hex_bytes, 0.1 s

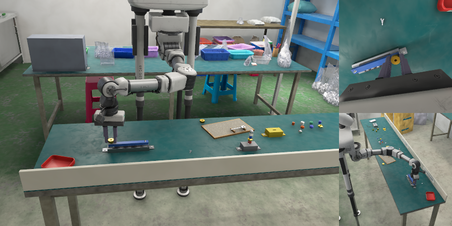R -214 596 946, 0 100 -2, -100 -1 -3, 23. Base. Camera 1502, 2 44 90, 100 -4 0

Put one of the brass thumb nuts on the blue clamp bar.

8018058018047FFAA9D77800800800
